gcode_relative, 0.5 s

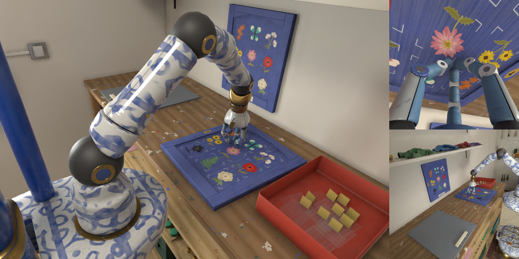R 584 90 42, 9 8 -99, 3 100 9, 7, tips 0 -11 147, 10 6 146, -10 6 147. Base. Camera -29 -462 593, 51 68 -53, 81 -59 3

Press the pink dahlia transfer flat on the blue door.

G91 G1 X11.1 Y15.3 Z-3.3 A0.4 B-3.5 C15.7 S7.8
